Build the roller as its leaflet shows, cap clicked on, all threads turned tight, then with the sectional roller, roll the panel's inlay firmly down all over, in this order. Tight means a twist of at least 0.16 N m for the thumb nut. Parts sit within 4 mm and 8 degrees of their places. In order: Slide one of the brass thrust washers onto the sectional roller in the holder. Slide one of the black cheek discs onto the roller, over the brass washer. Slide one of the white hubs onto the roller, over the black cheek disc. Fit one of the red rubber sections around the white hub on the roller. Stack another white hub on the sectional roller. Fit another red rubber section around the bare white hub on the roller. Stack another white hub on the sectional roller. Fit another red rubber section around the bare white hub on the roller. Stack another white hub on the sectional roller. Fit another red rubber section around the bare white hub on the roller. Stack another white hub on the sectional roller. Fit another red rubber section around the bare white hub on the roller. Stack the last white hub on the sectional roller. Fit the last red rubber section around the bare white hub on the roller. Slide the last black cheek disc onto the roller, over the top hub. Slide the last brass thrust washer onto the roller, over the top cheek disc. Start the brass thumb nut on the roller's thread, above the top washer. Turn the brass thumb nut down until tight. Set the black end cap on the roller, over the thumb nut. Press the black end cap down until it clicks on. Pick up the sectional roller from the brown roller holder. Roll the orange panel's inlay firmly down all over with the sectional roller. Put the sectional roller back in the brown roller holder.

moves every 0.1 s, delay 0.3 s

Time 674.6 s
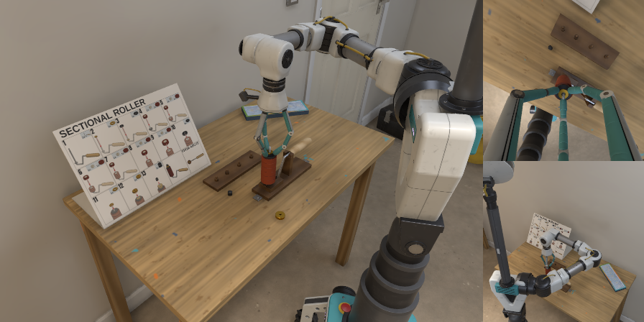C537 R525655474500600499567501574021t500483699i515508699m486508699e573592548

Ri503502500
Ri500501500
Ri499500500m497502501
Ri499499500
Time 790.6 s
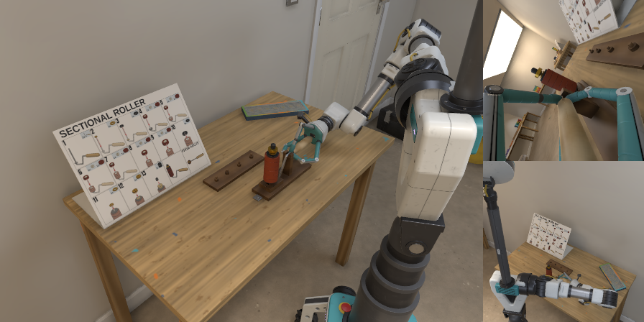C537 R540672489433513427510599509006t500491667i508507669m493505668e650594552

Rt500481500i516508498m482510499
Rt500484501i515507499m486507500
Rt500492501i508503500m493503501
Ri502500501
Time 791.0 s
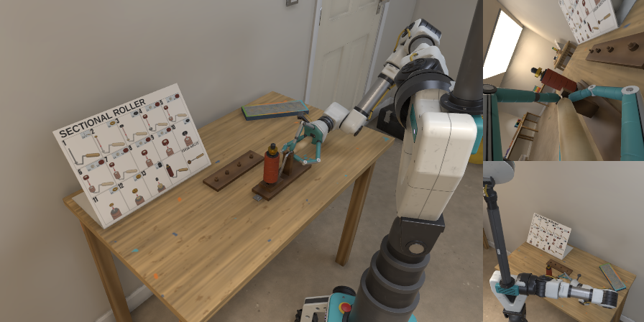C537 R540672490433513427510599509024t500482666i516510667m484510667e650594552

R500498498
R501495500
R503491501i499500500
R505484504
R507477505
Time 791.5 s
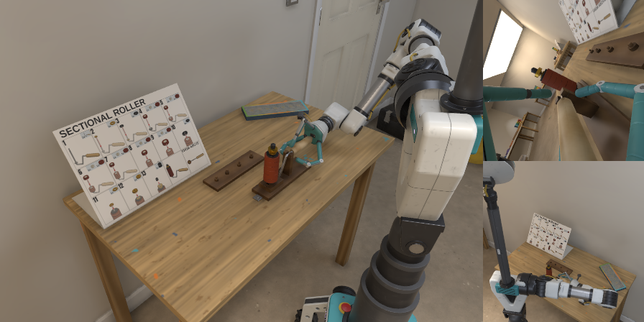C537 R540672490433513427510599509048t500470667i527515667m474515668e650595552

R508467507
R509459507
R509452508
R509451508
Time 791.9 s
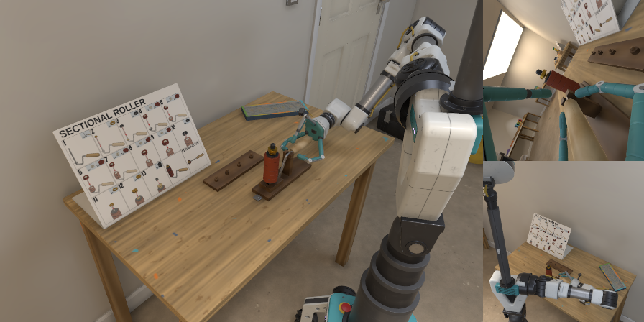C537 R541667491432513427510599509047t500470667i526515668m474515668e653592551

R509454508e524479483
R508461506e520484485
R506470505
R504478503
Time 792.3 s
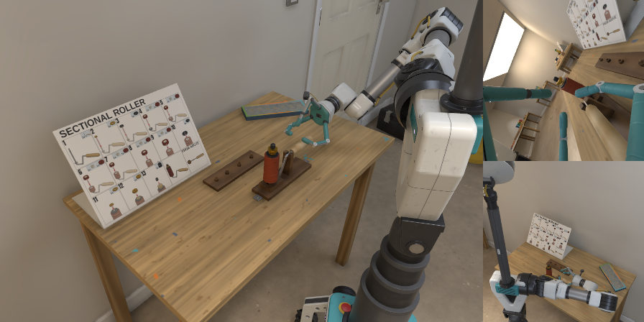C537 R543655494432513427510599509047t500470667i526515668m474515668e662583545

R502486501
R502490500
hold
R501497499
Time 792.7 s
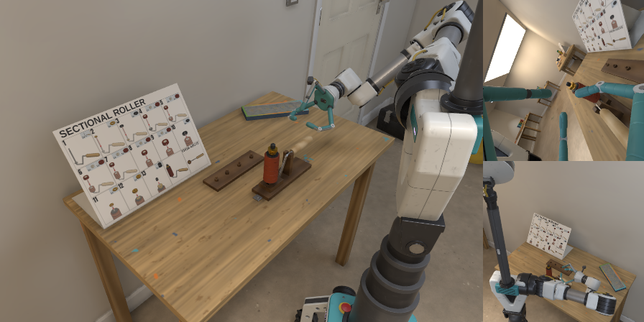C537 R546641496433513427510599509047t500470667i526515668m474515668e668578541

hold
hold
hold
hold
